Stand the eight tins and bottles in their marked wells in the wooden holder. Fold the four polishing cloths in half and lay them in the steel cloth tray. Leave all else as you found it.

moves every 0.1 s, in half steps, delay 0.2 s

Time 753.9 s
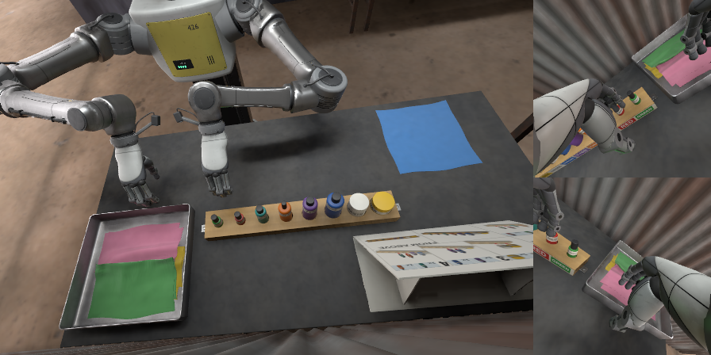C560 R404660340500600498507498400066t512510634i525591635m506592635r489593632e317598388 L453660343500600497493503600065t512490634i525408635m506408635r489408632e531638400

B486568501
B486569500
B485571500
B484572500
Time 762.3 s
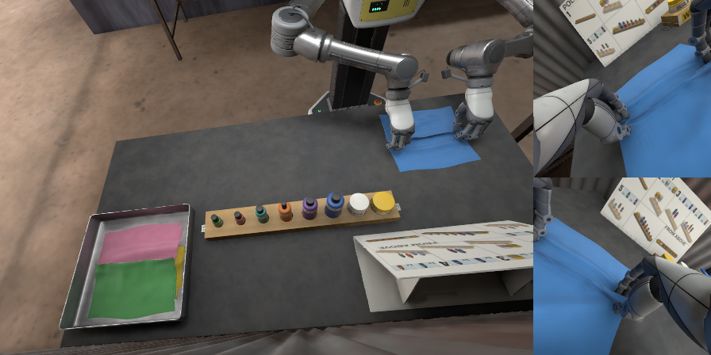C560 R588688384500600498507498400015t516535633i524564635m506568635r489562632e505614436 L638688388500600497493503600011t516464633i524438635m507435635r489441632e714652457

Rt500508497i500494498m500496499r500498500 Lt500492498r500501500
Rt500507498 Lt500492498i499505499m500503500
Rt500508497m500497499r500498500 Lt500492497m499504499r500502500
Rt500508497 Lt500491497i499507498
Rt500509497i499494498m500497499 Lt500491497i499507498m500504499r500502500
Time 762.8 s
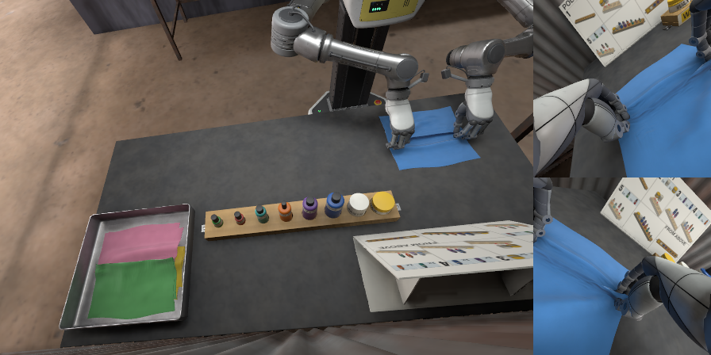C560 R588688384500600498507498400003t517542632i524560634m507562634r489560632e505614436 L638688388500600498493502600000t518457632i524442634m507440634r489443632e714652457

Rt500508497 Lt500491497
Rt500509497r500499500 L500502503t500491497i499508497r500502500
Rt500509497m499496499 Lt500491497i499508497m500504499
Rt500509497 Lt500491497
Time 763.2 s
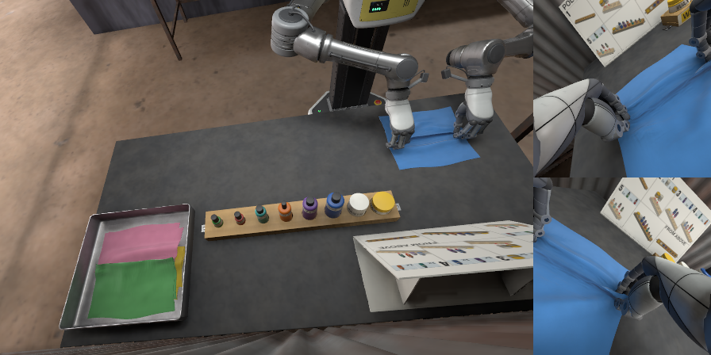C560 R588688384500600498507498400002t517542632i525559634m507562634r489559632e505614436 L638688388500600498493502600000t518456632i524442635m507442634r489445632e714652457

Rt500509497 Lt500490497
Rt500510497i499494499 Lt500490497r500501500
Rt500510497r500499500 Lt500490496i498508497
Rt500510497i499493498 Lt500490496i498509497m499505498
Rt500511496m500496499r500498500 Lt500490496
Rt501511496i499493497 Lt500490496
Rt501511496 Lt500489497
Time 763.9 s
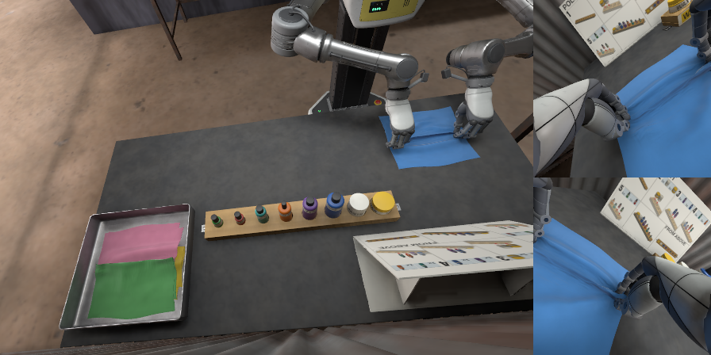C560 R588688384500600498507498400002t517542632i525559634m506561634r489557632e505614436 L638688388500600497493503600000t518456632i524442635m507442635r489447632e714652457

Rt501511496m500496499 L500502503t500489497
R500498503t501511496 Lt500489496r500501500
R500494503t501512496 L500500503t501489496i499510497
R500492503t501512496i499493498 L500496503t501489495i499510496m500506498
R500492500t501512496 L499494502t501489496
R500492500t501512495m500495498r500499500 L499492502t501489496r500501500
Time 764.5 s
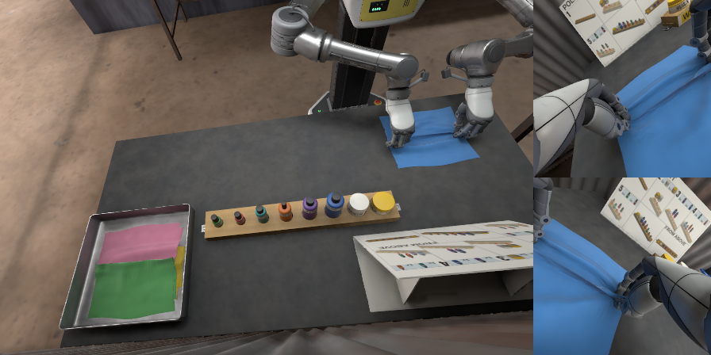C560 R588687384500600498507498400001t517542633i525558634m506560635r489556632e505614436 L638687388500600498493502600000t518456633i525443635m506442635r489448632e714652457

R500490503t501513496 L499490502t501489496
R500488503t501513496 L500490503t500489496
R500486503t501513496i498493498 L500488503t500489496
R500486503t501513495r500499500 L499486502t501489496i498506498
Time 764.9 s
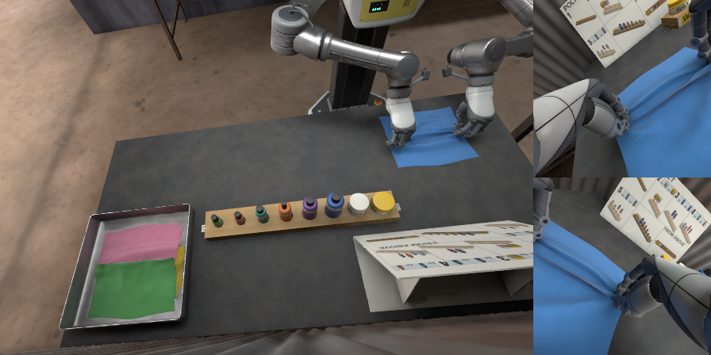C560 R588686384500600498507498400000t517542633i525557634m506560635r489555632e505613436 L638686388500600498493502600000t518455632i525447634m506443635r489449632e714652457

R500486503t501514495m500495498 L499484502t501489496
R500486500t501514495i499492497m500494498 L499486502t501489496
R500486500t501514495 L500488503t501489496i498507497
R500490503t501514495r500499500 L500490503t501489496
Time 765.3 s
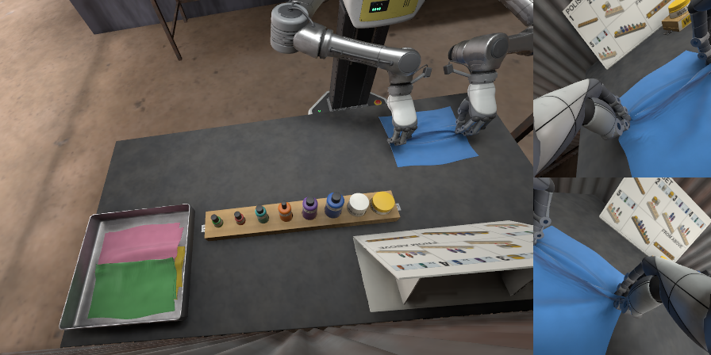C560 R588683384500600498507498400000t517542633i524557635m506560635r489554632e505612436 L638683388500600498493502600000t518455633i524446634m506443635r489449632e714650456

R500494503t501515495 L499492502t501489496
Rt501515495 Lt501489496
R499498502t501515494 Lt501489496
Rt501515494i498492497 Lt501488496
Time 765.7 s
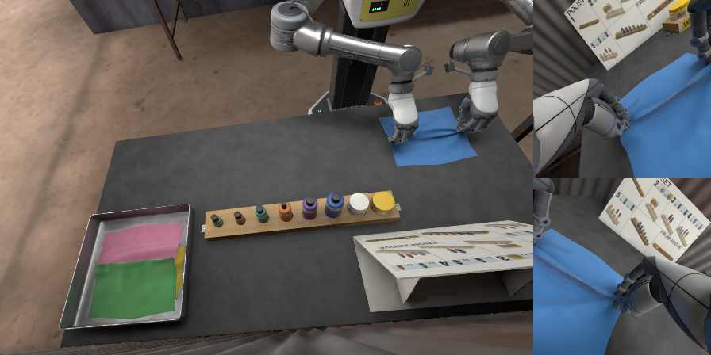C560 R588681384500600498507498400000t517541634i525556635m507559635r489553632e505611436 L638682388500600498493502600000t518455633i524446634m506443635r489449632e714649456

Rt501515494 Lt501488496
Rt501515495 Lt501488495i499508497
Rt501515495 Lt501488495m500506497
R500496503t501515495 L500496503t501488495
R500494503t501515494 L500494503t501488496
R499488502t501516494m499494498 L500488503t501488496
R499482502t501516494 L499482502t501488496
R500478503t501516495 L499478502t501488495m500507497
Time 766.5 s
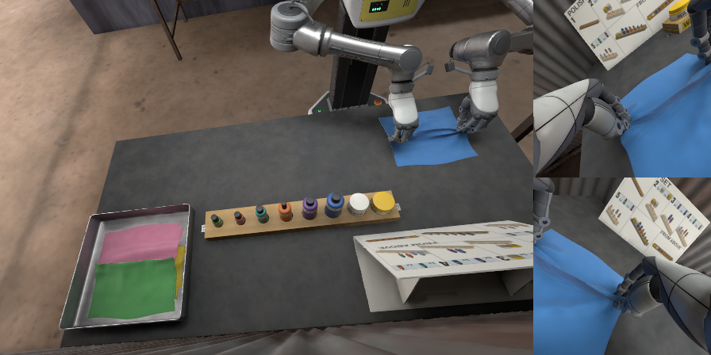C560 R588681384500600498507498400000t517541634i524556635m507559635r489553632e505611436 L638681388500600498493502600000t518455633i524446635m507443635r489449632e714649456

R500476503t501516495r500499500 L500476503t501488495
R500474503t501516494 L500476503t501488495
R500474503t501516494i499491497m500493497 L500474503t501488495m499507497
R500474503t501516494 L499474502t501488495
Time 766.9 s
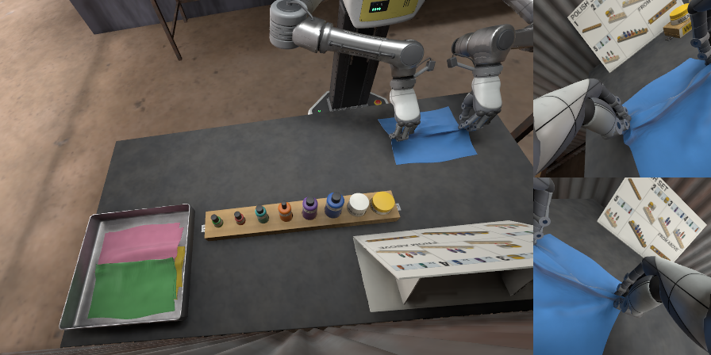C560 R588677384500600498507498400000t517542634i524557635m506559636r489553632e504608437 L638677388500600498493502600000t518455633i524446635m507443636r489449632e714647455

R499476502t501516494 L499476502t501488495
R500480500t502517494i498491496r500499500 L500482503t501487495e501484496
R499486502t502517494 L500486503t501487495
R500492503t502517494 Lt501487495
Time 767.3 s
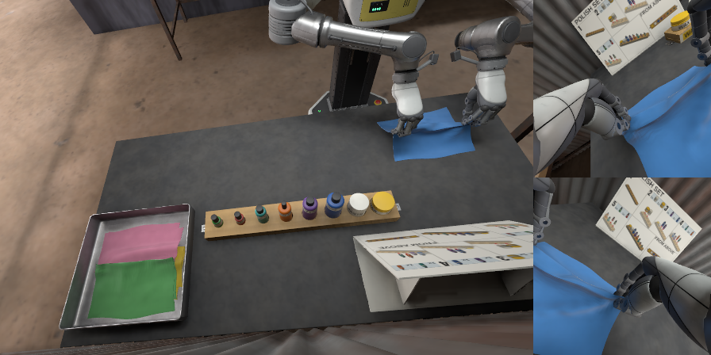C560 R588672384500600498507498400000t517541634i525556635m506559636r489552632e504606437 L637672388500600498493502600000t518455633i524446635m506443636r489449632e713645454

Rt502517494 Lt501487495
Rt502517494 Lt501487495
Rt502517494 Lt501487495
Rt502517494 Lt501487495
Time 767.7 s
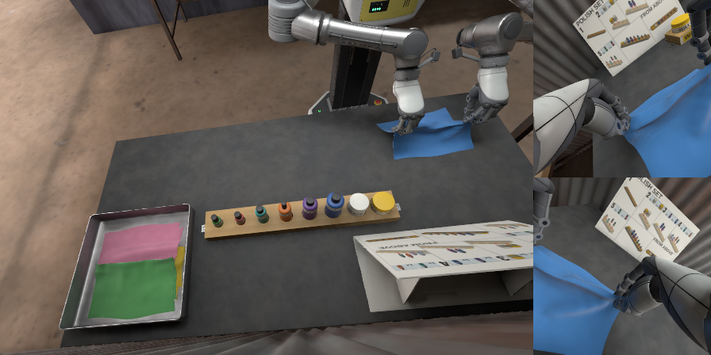C560 R588670384500600498507498400000t517542634i525556635m506559636r489551632e504605437 L638671388500600498493502600000t518455633i524446635m506443636r489449632e714643454

Rt502517494 Lt501487495
Rt502517494 L499502504t501487495
R499498504t502517494 L499508509t501487495
R500498507t502517494 L498512513t501487495
R500498507t502517494 L497514515t501487495
R500498507t502517494 L497516515t501487495
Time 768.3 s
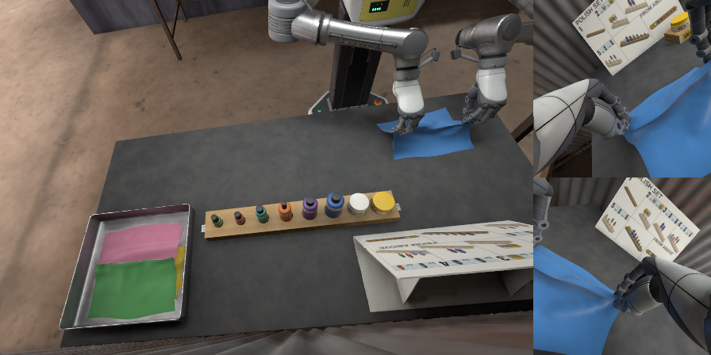C560 R588670384500600498507498400000t517542634i525556635m506559636r489551632e504605437 L637672389500600498493502600000t518455633i524446635m506443636r489449632e714643454

R500498507t502517494 L498518513t501489496i499507497m500506497r500499500
R500498507t502517494 L498516513t500495498i499502499m500502498r500496500
R501498506t502517494 L496512512t499503501i500494501m500496500r500492500
Rt502517494 L499508509t499507502i501491501m500494500r500492500
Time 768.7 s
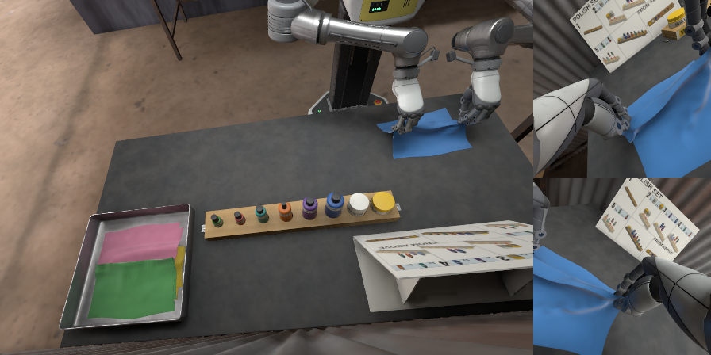C560 R588670386500600498507498400000t517542634i525556635m506559636r489551632e504605437 L637676392500600498493502600000t518456633i525446635m506443636r489448632e714646455

Rt502517494 L499504504t499506502i500494500m500495500r500493500
R500498503t502517494 Lt499507501i500493500m500494500r500492500
Rt502517494 Lt499505500i500495500m500495500r500493500
Rt502517494
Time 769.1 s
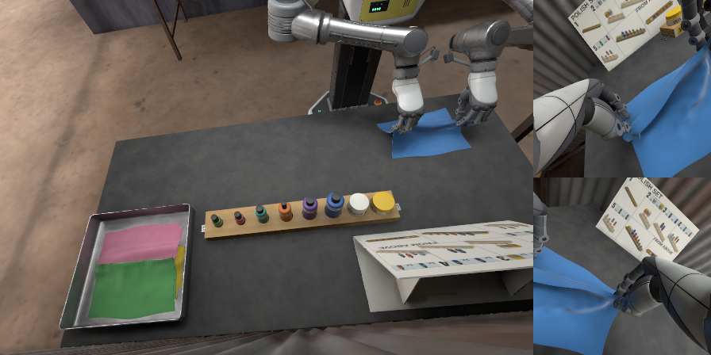C560 R588670386500600498507498400000t517542634i525556635m506559636r489551632e504605437 L637678393500600498493502600007t517461635i525438635m506438635r489439632e715648456

Rt502517494
Rt502517494
Rt502517494 Lt500502500i500498500m500498500r500498500
Rt502517494 Lt500503500i500497500m500497500r500497500
Rt502516494
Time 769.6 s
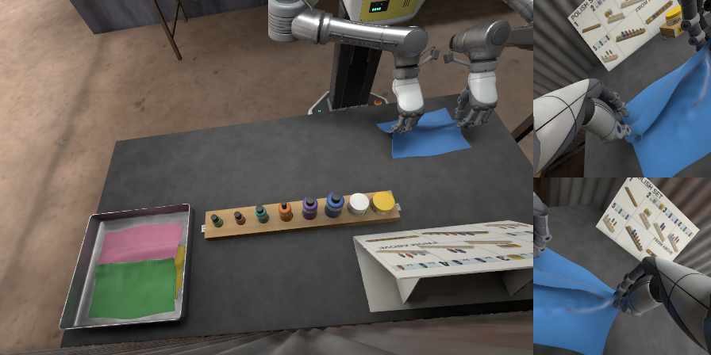C560 R588670386500600498507498400000t517542634i525556635m506559636r489551632e504605437 L637678393500600498493502600016t516465634i525434635m506433635r489433632e715648456

Rt502516494
Rt502517494 Lt500502500i500498500m500498500r500498500
Rt502517494 L499496504t500502500i500497500m500498500r500497500
Rt502517494 L499492504t500502500m500498500
Rt502516494 L499490504t499504500i500496500m500496500r500496500
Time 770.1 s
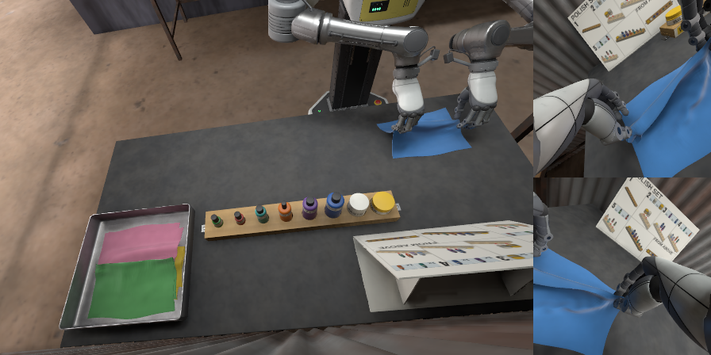C560 R588670386500600498507498400000t517542634i525556635m506559636r489551632e504605437 L637678393500600498493502600023t515469634i525430635m507430635r489429632e714648456

Rt502516494 L500490503t500503500i500498500m500498500r500498500
Rt502517494 L500490503t499505500i500496500m500496500r500496500
Rt502517494 L500490503t500502500i500499500m500499500r500499500
Rt502517494 L499490504t499504500i500496500m500495500r500496500
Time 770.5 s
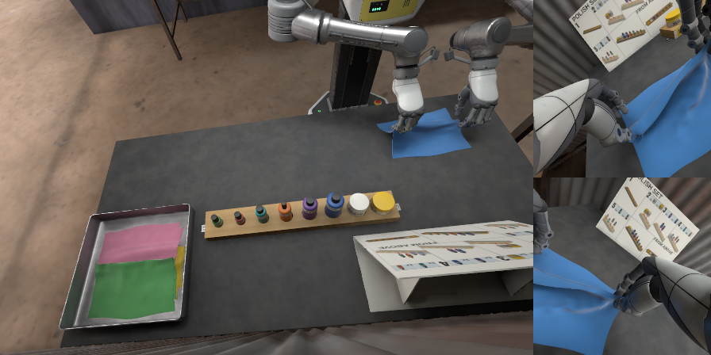C560 R588670386500600498507498400000t517542634i525556635m506559636r489551632e504605437 L637676393500600498493502600030t515472634i525426635m507426635r489425632e715647455

Rt502517494 L499492504
Rt502516494 L500494503m500497500
Rt502517494 L500494503
Rt502517494
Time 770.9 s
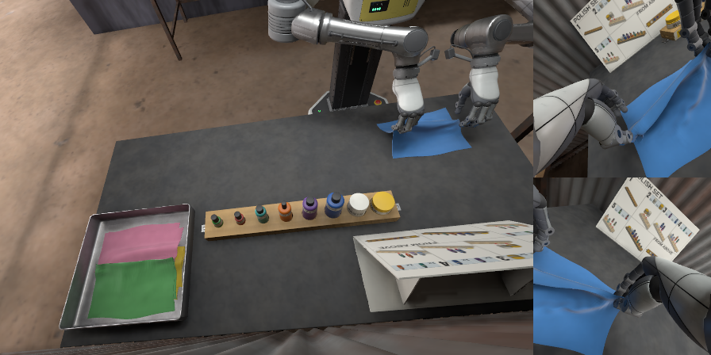C560 R588670386500600498507498400000t517542634i525556635m506559636r489551632e504605437 L636675394500600498493502600038t514476634i525422635m507421636r489421632e715646455

Rt502517494
Rt502517494
Rt502517494
Rt502517494 L499498502
R500494503t502517494 L499496502
R500488503t502517494 L497492500
R502482501t502517494 L497490500
